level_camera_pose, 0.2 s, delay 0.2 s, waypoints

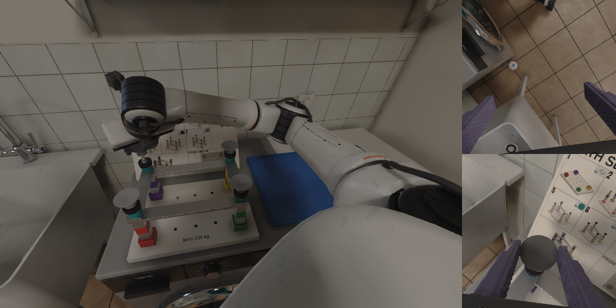R -256 286 415, -46 70 54, 76 1 64, 53. L -404 236 -28, 0 100 0, -27 0 -96, 128. Base. Head -46 37. Camera 522, 0 60 80, 100 0 0
R436572354454570554576501564053 L399559243500600500473500404128 B500500500 E500500

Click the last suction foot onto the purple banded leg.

R436577354453569555576501564043 E501500
